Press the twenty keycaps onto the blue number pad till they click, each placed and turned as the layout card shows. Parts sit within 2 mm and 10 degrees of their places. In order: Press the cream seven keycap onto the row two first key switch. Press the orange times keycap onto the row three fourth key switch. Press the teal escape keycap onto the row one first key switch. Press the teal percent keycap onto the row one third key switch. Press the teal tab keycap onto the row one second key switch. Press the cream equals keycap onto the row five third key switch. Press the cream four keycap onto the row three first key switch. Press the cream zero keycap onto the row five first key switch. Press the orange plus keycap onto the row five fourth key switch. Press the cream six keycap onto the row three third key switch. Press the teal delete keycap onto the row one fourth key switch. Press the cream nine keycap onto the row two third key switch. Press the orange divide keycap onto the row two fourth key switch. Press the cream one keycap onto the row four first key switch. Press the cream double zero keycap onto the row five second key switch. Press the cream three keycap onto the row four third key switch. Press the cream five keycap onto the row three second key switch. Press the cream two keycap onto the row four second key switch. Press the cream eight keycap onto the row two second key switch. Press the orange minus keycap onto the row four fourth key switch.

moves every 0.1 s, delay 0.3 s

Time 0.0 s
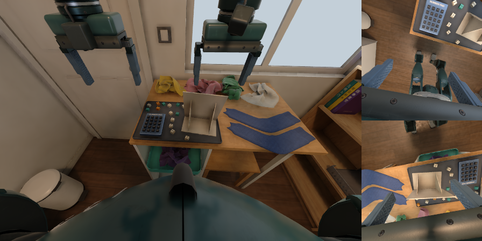C547 R528547324500600500400500500110e595499291 L461543319499600500600501499110e399497280 E501547

hold
B500502503
B501507511
B502513522
B503520533
B504526542
B504531549
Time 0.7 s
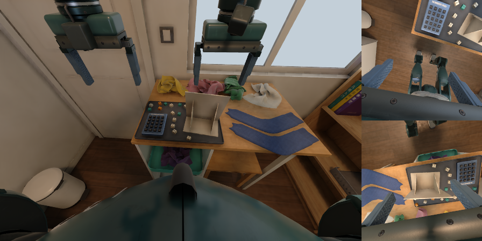C547 R528547324500600500400500500110e595499291 L461543319499600500600501499110e398497280 E501547

B504533555
B504535557
B504535557
B504534556
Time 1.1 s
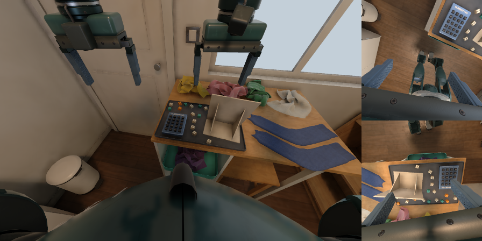C547 R528547324500600500400500500110e595499291 L461543319499600500600501499110e399497280 E501547

B503531552
B503527545
B503522537
B503517528
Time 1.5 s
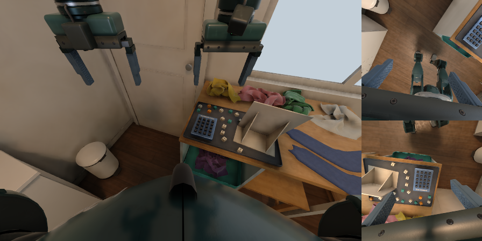C547 R528547324500600500400500500110e596499291 L461543319499600500600501499110e399497280 E501547

B502510517
hold
hold
hold
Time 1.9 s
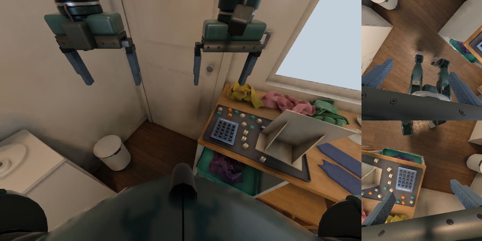C547 R528546324500600500400500500110e596499291 L461543319500600500600500498110e399497280 E501547

hold
hold
E496499
E478495
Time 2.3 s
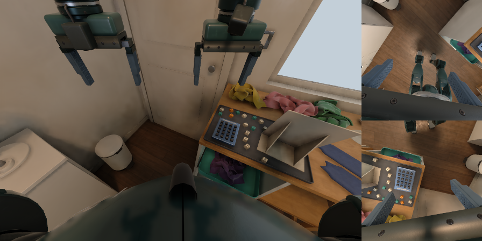C547 R528547324500600500400500500110e595499291 L461543319499600500600501499110e399497280 E501547

E447488
E413480
E385474
E371470
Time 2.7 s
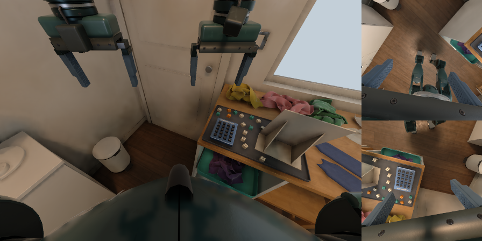C546 R521547326500600500400500493110e590500298 L454543315499600500600501506110e395497271 E496546

E374471
E392475
E424483
hold
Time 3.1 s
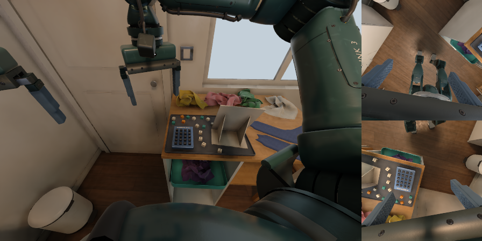C540 R473549322500600500416500445110e547502331 L420545280499600499584501554110e389500213 E467539

hold
hold
hold
hold
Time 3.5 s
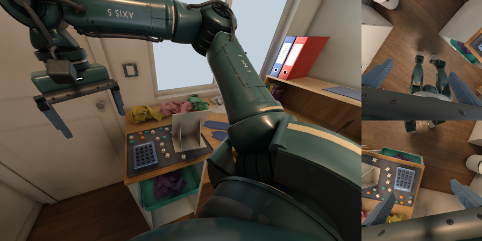C536 R450550310500600500433500426110e520503338 L410546256500600499568501574110e397501184 E452536

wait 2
R507504513500505500460
R515508528500512500460
R523514544500518500460
R527519553500522500460e538515514
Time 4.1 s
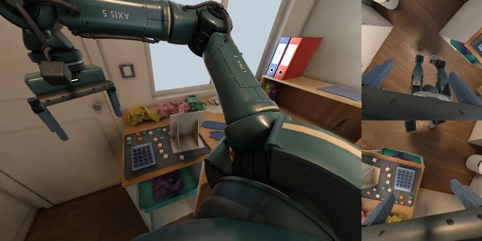C536 R451551312500600500432500427107e521504339 L409547256500600499567501574110e398501183 E452536

R528528554501527500460e538517512
R526534550501529500460e533520511
R523537549497527499460e526523510
R521536551493524498500e520524509
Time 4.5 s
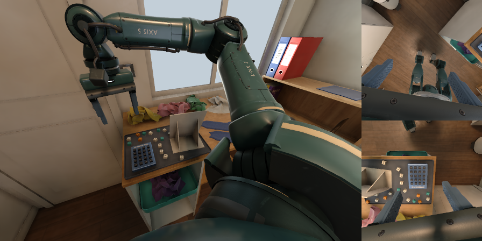C536 R461559332500600500412500452071e535510345 L409546256500600499567501574110e398501183 E452536

R521533553489520497500e514524508
R521530554487516498500e508522507
R523527553486512499500e504521506
R526525550485509499500e499520505
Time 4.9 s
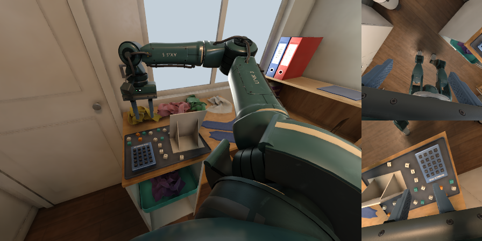C536 R470574354501600491401500486035e544520349 L409546256500600499567501574110e398501183 E452536

R524521541487505500500e494517505
R520516530490501500500e492513503
R512508517494500500500
R505503507
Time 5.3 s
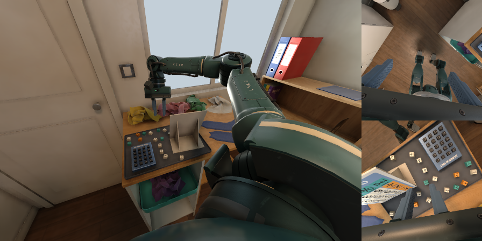C536 R481585375500595469400500501031e544529351 L409546256500600499567501574110e398501183 E452536

hold
R500500500500500500500
hold
hold
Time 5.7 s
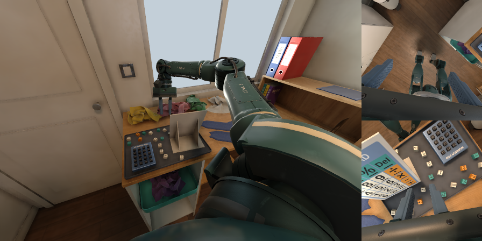C536 R484587379500593464400500501031e542531352 L409546256500600499567501574110e398501183 E452536

R502501505511501500500
R505503509522503499500
R507511510525503499500
R505523509522503499500
R503542506514502499500
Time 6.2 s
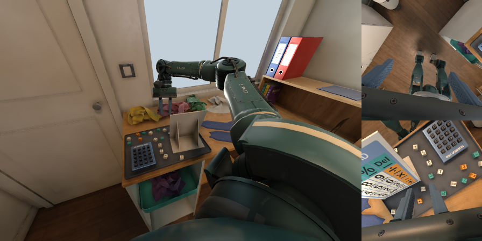C536 R484587381500597474400500502031e548529351 L409546256500600499567501574110e398501183 E452536

R501555503
R501553501501500500500e495513503
R500540500
R500523499
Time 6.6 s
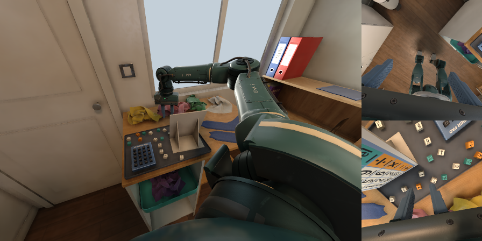C536 R486600384500600500400500506031e552533351 L409546256500600499567501574110e398501183 E452536

R500510500
hold
hold
hold
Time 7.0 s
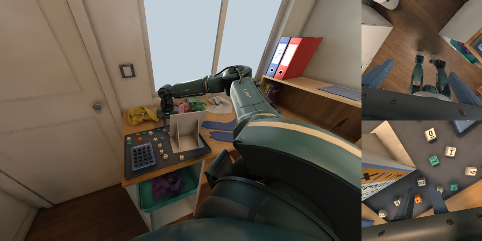C536 R486615384500600500400500506031e550536352 L409547256500600499567501574110e398501183 E452536

hold
hold
hold
R501500500
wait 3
R500510499500500500493
